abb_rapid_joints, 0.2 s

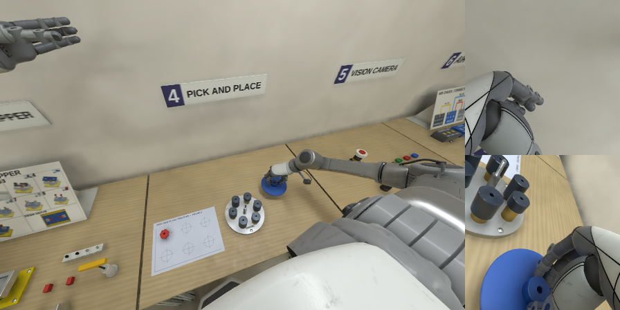R joints -9 74 -25 92 -69 32 104, 431 -471 74, 9 -8 -99, 63 78 0, 27, tips 15 29 134, 26 73 135, 7 71 135, -11 47 60. L joints 58 47 -20 109 76 -37 99, 695 75 713, -6 -99 9, -100 7 1, 104, tips 9 10 133, 25 -112 135, 7 -113 135, -11 -113 131. Torso joints 899. Camera 126 -42 760, 61 -35 -71, -49 -87 0
T_ROB_R: MoveAbsJ [-8.9,74.4,-25.2,91.9,-69.4,32.1,104.4], vmax, fine, tool0;
T_ROB_R: g_MoveTo 27.3;
T_ROB_R: Set_thumb [15.0,28.5,133.7];
T_ROB_R: Set_index [26.2,72.7,135.3];
T_ROB_R: Set_middle [6.6,71.4,134.7];
T_ROB_R: Set_ring [-11.1,46.7,60.2];
T_ROB_L: MoveAbsJ [57.8,47.0,-19.7,109.0,76.4,-37.0,98.9], vmax, fine, tool0;
T_ROB_L: g_MoveTo 103.7;
T_ROB_L: Set_thumb [8.8,9.9,133.1];
T_ROB_L: Set_index [24.9,-112.5,134.8];
T_ROB_L: Set_middle [6.5,-112.5,135.3];
T_ROB_L: Set_ring [-11.4,-113.2,131.3];
Set_torso [899.1];

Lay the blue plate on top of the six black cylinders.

T_ROB_R: MoveAbsJ [-8.8,76.4,-24.7,94.5,-68.9,33.4,104.5], vmax, fine, tool0;
T_ROB_R: g_MoveTo 12.4;
T_ROB_R: Set_thumb [17.8,60.6,121.8];
T_ROB_R: Set_index [23.2,54.7,129.3];
T_ROB_R: Set_middle [5.9,56.7,129.0];
T_ROB_R: Set_ring [-10.7,46.8,60.1];
T_ROB_L: MoveAbsJ [57.7,47.0,-19.7,109.1,76.4,-37.0,98.9], vmax, fine, tool0;
